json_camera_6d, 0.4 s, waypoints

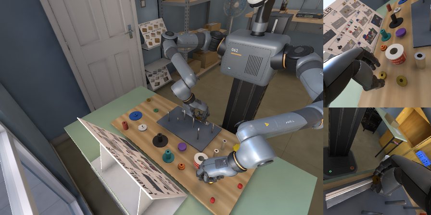R 204 50 891, 6 77 63, 100 1 -10, 24, tips 16 27 123, 25 68 125, 6 67 125, -13 40 60. L 190 263 615, 6 76 64, 99 3 -13, 38, tips 17 -20 124, 26 -74 125, 6 -75 125, -13 -40 67. Base. Camera 662, -6 -77 -64
{"right": {"position": [0.204, 0.050, 0.891], "rotation": [0.078, -0.637, 0.767, 0.995, 0.007, -0.096], "gripper": 0.024, "thumb": [0.016, 0.027, 0.123], "index": [0.025, 0.068, 0.125], "middle": [0.006, 0.067, 0.125], "ring": [-0.013, 0.040, 0.060]}, "left": {"position": [0.190, 0.263, 0.615], "rotation": [0.120, -0.644, 0.756, 0.991, 0.029, -0.133], "gripper": 0.038, "thumb": [0.017, -0.020, 0.124], "index": [0.026, -0.074, 0.125], "middle": [0.006, -0.075, 0.125], "ring": [-0.013, -0.040, 0.067]}, "base": [0.000, 0.000, 0.000]}

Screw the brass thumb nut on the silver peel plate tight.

{"right": {"position": [0.205, 0.051, 0.890], "rotation": [-0.723, -0.407, 0.559, 0.688, -0.496, 0.529], "gripper": 0.031, "thumb": [0.017, 0.024, 0.123], "index": [0.026, 0.071, 0.124], "middle": [0.006, 0.072, 0.125], "ring": [-0.013, 0.040, 0.066]}, "left": {"position": [0.189, 0.264, 0.615], "rotation": [0.120, -0.644, 0.755, 0.991, 0.029, -0.133], "gripper": 0.038, "thumb": [0.017, -0.020, 0.123], "index": [0.026, -0.075, 0.125], "middle": [0.006, -0.074, 0.125], "ring": [-0.013, -0.040, 0.066]}, "base": [0.000, 0.000, 0.000]}
